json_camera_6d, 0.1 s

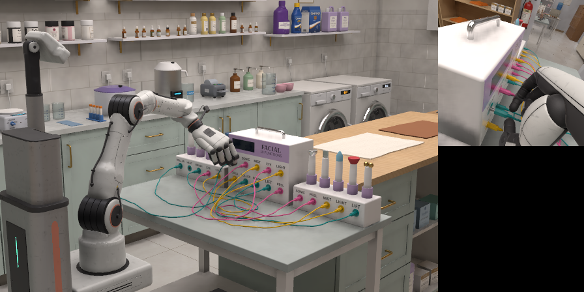R 34 80 2475, 30 85 42, 70 10 -71, 5, tips 24 47 155, 25 86 157, 9 62 99, -14 59 85, -31 56 78. Base. Camera 746, 0 -98 -22
{"arm": {"position": [0.034, 0.080, 2.475], "rotation": [0.649, -0.510, 0.564, 0.698, 0.103, -0.709], "gripper": 0.005, "thumb": [0.024, 0.047, 0.155], "index": [0.025, 0.086, 0.157], "middle": [0.009, 0.062, 0.099], "ring": [-0.014, 0.059, 0.085], "little": [-0.031, 0.056, 0.078]}, "base": [0.000, 0.000, 0.000]}

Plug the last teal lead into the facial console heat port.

{"arm": {"position": [0.027, 0.083, 2.470], "rotation": [0.650, -0.509, 0.564, 0.697, 0.104, -0.709], "gripper": 0.000, "thumb": [0.024, 0.054, 0.155], "index": [0.026, 0.081, 0.157], "middle": [0.009, 0.062, 0.105], "ring": [-0.014, 0.057, 0.093], "little": [-0.030, 0.055, 0.085]}, "base": [0.000, 0.000, 0.000]}
